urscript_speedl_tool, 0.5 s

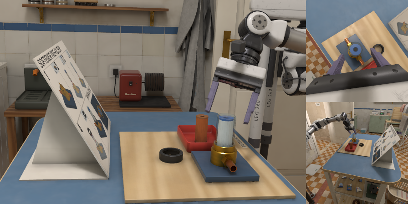R 181 231 837, -30 86 -41, -94 -19 29, 80. Base. Camera 371, 1 24 97, 100 -3 0

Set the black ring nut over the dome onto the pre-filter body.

speedl(in_tool([-0.032, 0.084, 0.009, 0.28, -0.27, -1.57]), a=5)
rq_move(71)
set_base([0.000, 0.000, 0.000])
